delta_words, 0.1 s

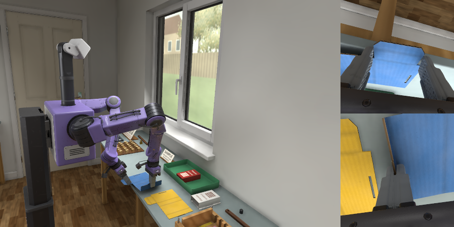R -77 685 1163, -2 100 2, -58 -2 81, 2. L -242 694 1223, 40 87 29, -58 0 81, 69. Base. Camera 1486, 1 22 98, 100 -4 0

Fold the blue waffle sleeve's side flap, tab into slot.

R left 3 down 7 away 4 tipnear 10 tipright 8 close 2 L down 8 tipaway 0 close 4 B500500500
